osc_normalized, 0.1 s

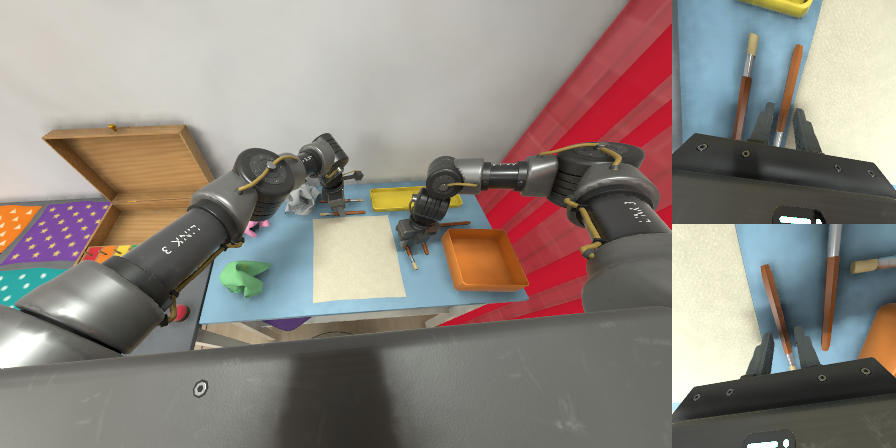R 450 -276 29, 0 0 -100, 12 -99 0, 30. L 607 -70 31, -1 -23 -97, -100 3 0, 28. Base. Head -5 57. Camera 120 -7 688, 54 -5 -84, -9 -100 0

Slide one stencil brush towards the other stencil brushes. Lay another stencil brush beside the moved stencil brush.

[-0.003, -0.002, -0.026, 0.000, 0.000, 0.000, 0.45, -0.003, -0.003, -0.027, 0.000, 0.000, 0.000, 0.49, 0.000, 0.000, 0.000, 0.000, 0.000]
